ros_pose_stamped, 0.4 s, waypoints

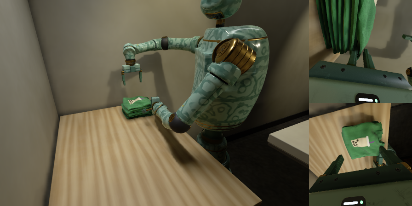R 517 -253 231, -6 2 -100, -87 -50 4, 108. L 377 -215 95, 30 -93 -20, 6 -19 98, 18. Base. Camera 282 847 560, 7 -91 -40, -100 -8 0
right_pose: {position: {x: 0.5165, y: -0.2533, z: 0.2305}, orientation: {x: 0.865, y: -0.500, z: -0.031, w: 0.008}}
right_gripper: {position: 0.1083}
left_pose: {position: {x: 0.3768, y: -0.2149, z: 0.0945}, orientation: {x: 0.766, y: 0.121, z: 0.099, w: 0.623}}
left_gripper: {position: 0.0180}
base: {forward: 0.0000, left: 0.0000, turn_left: 0.000}

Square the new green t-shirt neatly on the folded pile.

left_pose: {position: {x: 0.3746, y: -0.2152, z: 0.0964}, orientation: {x: 0.766, y: 0.121, z: 0.099, w: 0.623}}
base: {forward: -0.0001, left: 0.0002, turn_left: 0.000}
